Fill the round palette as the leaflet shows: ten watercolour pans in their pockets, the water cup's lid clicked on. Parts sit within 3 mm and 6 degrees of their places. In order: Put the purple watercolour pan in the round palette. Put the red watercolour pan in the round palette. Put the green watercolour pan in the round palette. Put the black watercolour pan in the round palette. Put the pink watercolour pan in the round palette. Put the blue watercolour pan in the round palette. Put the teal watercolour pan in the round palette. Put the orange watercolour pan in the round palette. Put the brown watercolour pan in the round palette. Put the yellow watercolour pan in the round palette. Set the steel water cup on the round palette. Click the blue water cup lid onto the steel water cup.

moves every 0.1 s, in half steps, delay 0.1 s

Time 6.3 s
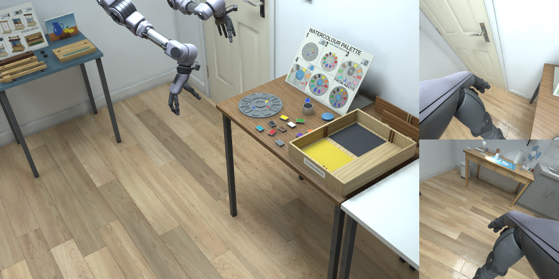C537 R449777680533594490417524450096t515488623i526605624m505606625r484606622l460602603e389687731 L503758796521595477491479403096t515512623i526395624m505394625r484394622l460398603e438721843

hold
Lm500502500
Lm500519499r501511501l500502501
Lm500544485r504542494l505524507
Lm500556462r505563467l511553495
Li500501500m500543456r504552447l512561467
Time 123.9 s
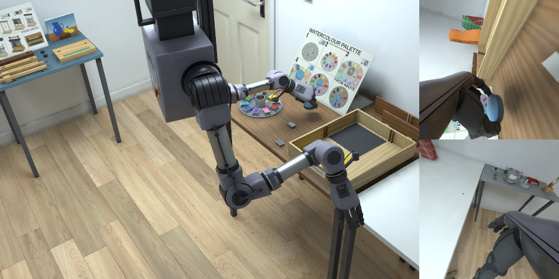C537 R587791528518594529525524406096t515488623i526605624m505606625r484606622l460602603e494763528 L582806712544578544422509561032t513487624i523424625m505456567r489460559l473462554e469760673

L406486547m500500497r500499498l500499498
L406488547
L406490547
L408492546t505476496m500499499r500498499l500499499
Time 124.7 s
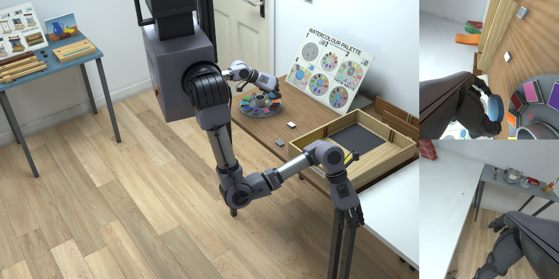C537 R587791528518594529525524406096t515488623i526605624m505606625r484606622l460602603e494763528 L543802731544578544422509561032t514487624i523424625m505455563r488457556l472460551e429749697

L442510528
L460510520
L479510511
L489508506
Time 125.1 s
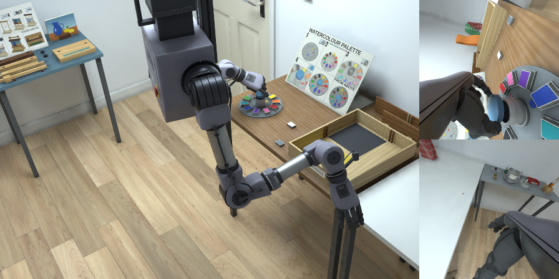C537 R587791528518594529525524406096t515488623i526605624m505606625r484606622l460602603e494763528 L532804736544578544422509562032t514487624i523424625m505455563r488457556l472460551e421742703

L496506501499500503500
hold
L500500500500500500500
hold
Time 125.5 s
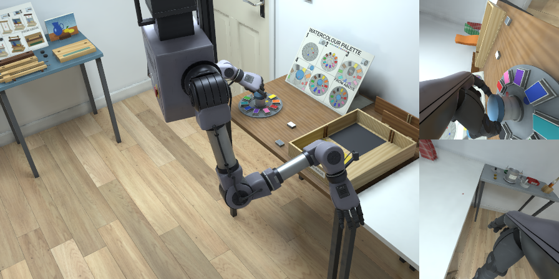C537 R587791528518594529525524406096t515488623i526605624m505606625r484606622l460602603e494763529 L531805736543579543422509561032t514487624i523424625m505455563r488457556l472460551e421742704

hold
hold
hold
L503502501501500502500
L504506501499500504500
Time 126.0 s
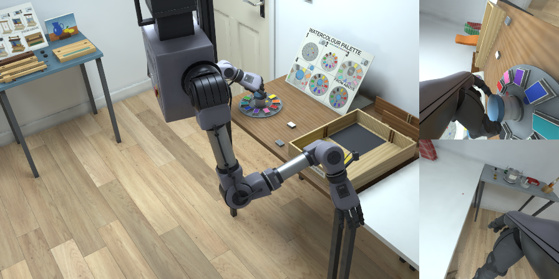C537 R587791528518594529525524406096t515488623i526605624m505606625r484606622l460602603e494763529 L531805736543579544422509562032t514487624i523424625m505455563r488457556l472460551e421742703

L504510499
L502512499501500502500
L500514500
L500512500
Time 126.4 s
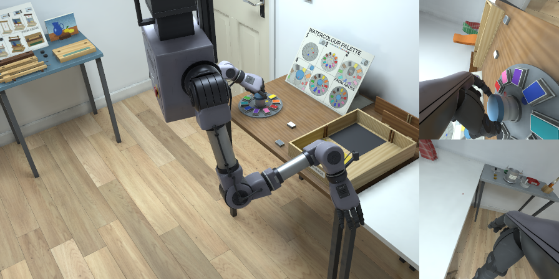C537 R587791528518594529525524406096t515488623i526605624m505606625r484606622l460602603e494763529 L532807736542580544422507562032t514487624i523424625m505455563r488457556l472460551e423744702

L500508500
L500504500
hold
hold
L500504500
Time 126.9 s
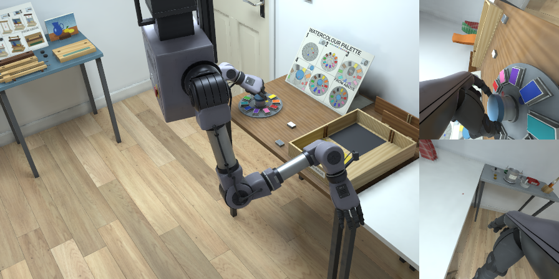C537 R587791528518594529525524406096t515488623i526605624m505606625r484606622l460602603e494763529 L532808736542580544422507562032t514487624i523424625m505455563r488457556l472460551e423745701

L500514500
L500520500
L498524501
L497518499
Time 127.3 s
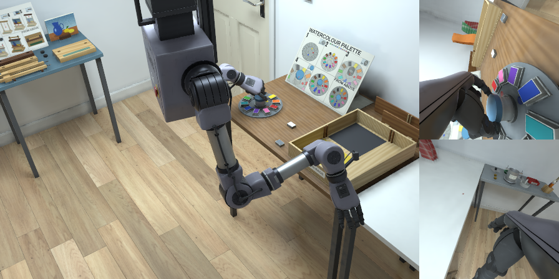C537 R587791529518594529525524406096t515488623i526605624m505606625r484606622l460602603e494763529 L532810736542579544422508562032t512487624i523425625m505455563r488457556l472460551e424745701

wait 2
L497512499
hold
L497514499
hold
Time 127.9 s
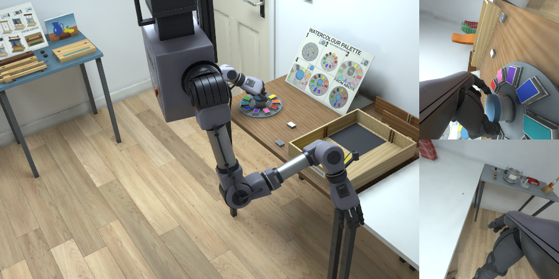C537 R587791529518594529525524406096t515488623i526605624m505606625r484606622l460602603e494763529 L532810736542579544422508562032t512487624i523425625m505455563r488457556l472460551e424746700

Lt507476496l500499499
hold
Lt508475496i498521495
hold
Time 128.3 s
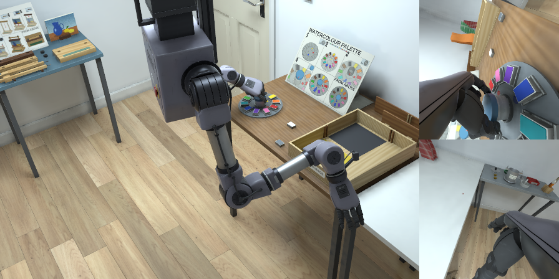C537 R587791528518594529525524406096t515488623i526605624m505606625r484606622l460602603e494763529 L532812736542580544421507562027t515484624i523428625m505455563r488457556l472459551e425747699

Lt503479496
Lt501489499i499510498
L500502500t499500500i500501500
Lt500501500i500500499
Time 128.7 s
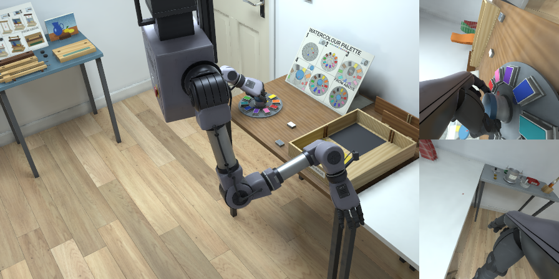C537 R587791528518594529525524406096t515488623i526605624m505606625r484606622l460602603e494763529 L532812736542580544422507562029t515485624i523426625m505455563r488457556l472459551e425747700

Li500500499
Lt501500500i500500499
Lt501500500i500500501
Lt500504500i500495501m500500501
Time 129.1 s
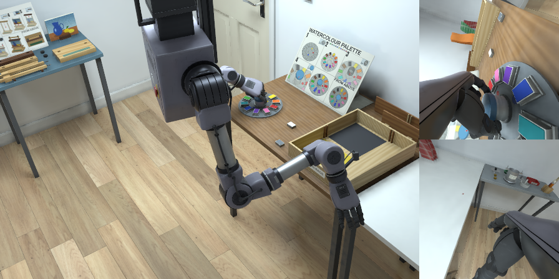C537 R587791528518594529525524406096t515488623i526605624m505606625r484606622l460602603e494763529 L532812736542580544422507562031t515486624i523425625m505455563r488457556l472459551e425747699

Lt500509500i501489501m500501505r500502504l500502504
L499492498t499512500i501487500m500500506r500501505l501503505
L500478500t500511500i501488500m500500506r500501505l500501505
L500458500t500508500i501492500m500500506r500501506l500501505
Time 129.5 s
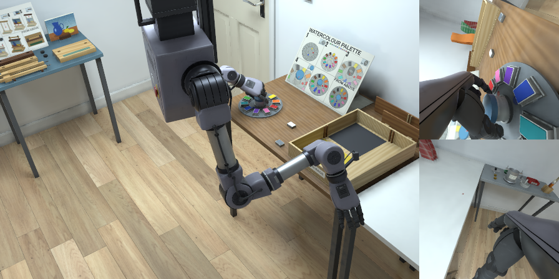C537 R587791528518594529525524406096t515488623i526605624m505606625r484606622l460602603e494763529 L532810736542580544422507562049t515497624i524412626m505456569r488458560l473462555e424746700

L498438501t500503500m500501505
L501420502i500498500r500501504l500501503
L499412503i500499500m500500502r500501502
L500422500
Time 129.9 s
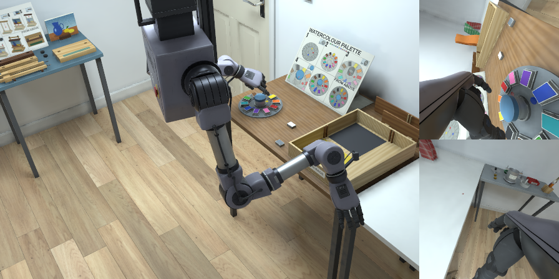C537 R587791528518594529525524406096t515488623i526605624m505606625r484606622l460602603e494763529 L532795736542580544421507561054t515501624i525407626m505457574r489460565l473462559e419736709

L499444498
L502470499
hold
hold
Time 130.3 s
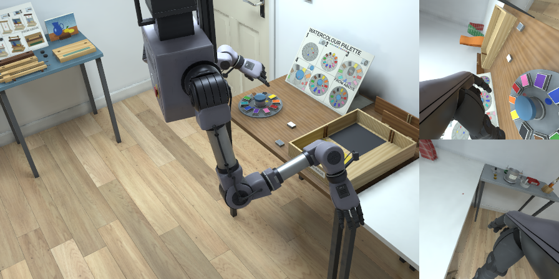C537 R587791528518594529525524406096t515488623i526605624m505606625r484606622l460602603e494763529 L532787736542580544421507562054t515501624i525407626m505456574r489460566l473462559e417729714

L500500500
hold
hold
hold
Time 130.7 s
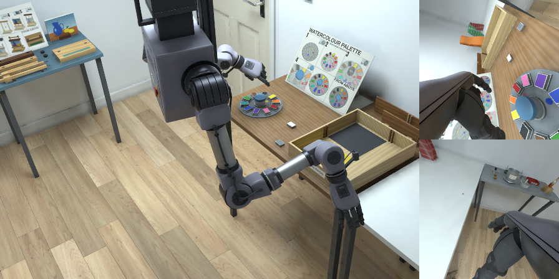C537 R587791528518594529525524406096t515488623i526605624m505606625r484606622l460602603e494763529 L532787736542580544422507562054t515501624i525407626m505456574r489460566l473462559e417729714

hold
hold
hold
hold
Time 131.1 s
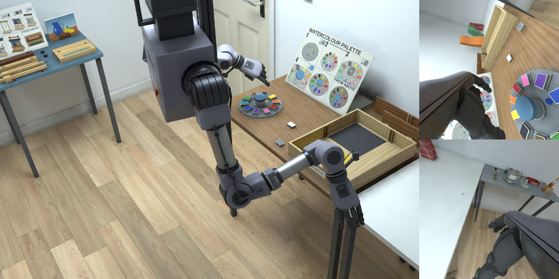C537 R587791528518594529525524406096t515488623i526605624m505606625r484606622l460602603e494763529 L532787736542580544422507562054t515501624i525407626m505456574r489460566l473462559e417729714

done
